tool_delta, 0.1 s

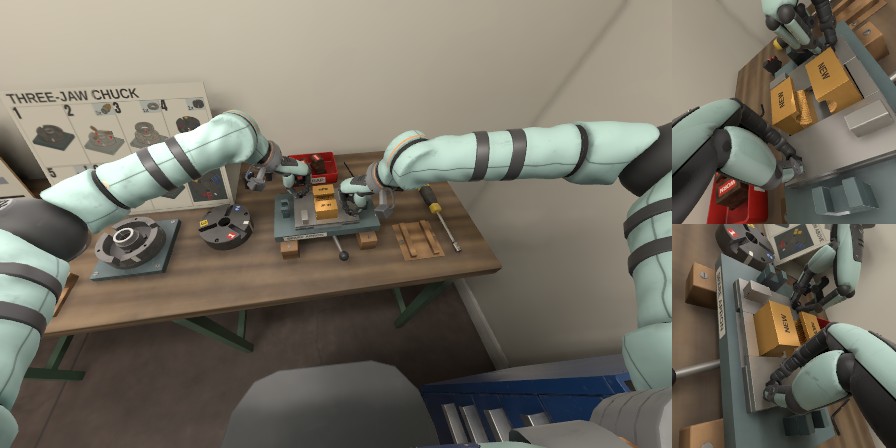R 41 402 337, 1 100 -1, -81 2 58, 0, tips 12 30 104, 14 48 106, 6 37 54. L -83 402 391, -1 100 -1, -87 -1 -49, 0, tips 13 -32 104, 13 -50 105, 6 -37 54. Base. Camera 492, 1 80 60, 100 -2 0

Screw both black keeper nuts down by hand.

R500499500499501550501t502511496i502488496m500500499 L501499500500499550500t501491497i502509497m500500499
